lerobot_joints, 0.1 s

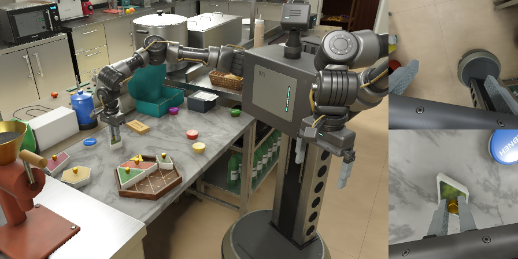R joints 105 37 -129 63 -68 24 -85, 617 -454 49, 0 0 -100, 37 -93 0, 17. L joints -15 138 24 109 -73 44 133, 420 440 313, 0 0 -100, 0 -100 0, 110. Torso joints 665. Base. Camera 1021 830 789, -47 -74 -48, -84 55 -2
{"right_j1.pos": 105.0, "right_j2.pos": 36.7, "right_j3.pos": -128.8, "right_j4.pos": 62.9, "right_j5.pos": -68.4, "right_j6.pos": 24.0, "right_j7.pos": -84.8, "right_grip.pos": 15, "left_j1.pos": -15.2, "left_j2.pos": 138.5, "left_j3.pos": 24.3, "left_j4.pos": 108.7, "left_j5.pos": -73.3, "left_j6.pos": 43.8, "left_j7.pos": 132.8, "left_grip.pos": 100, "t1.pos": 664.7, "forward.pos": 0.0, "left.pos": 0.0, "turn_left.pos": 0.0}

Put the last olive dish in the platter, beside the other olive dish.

{"right_j1.pos": 107.7, "right_j2.pos": 36.7, "right_j3.pos": -129.3, "right_j4.pos": 64.7, "right_j5.pos": -69.8, "right_j6.pos": 24.7, "right_j7.pos": -87.8, "right_grip.pos": 0, "left_j1.pos": -15.1, "left_j2.pos": 138.4, "left_j3.pos": 24.3, "left_j4.pos": 108.8, "left_j5.pos": -73.3, "left_j6.pos": 43.8, "left_j7.pos": 132.7, "left_grip.pos": 100, "t1.pos": 664.8, "forward.pos": -0.2, "left.pos": 0.0, "turn_left.pos": 0.0}
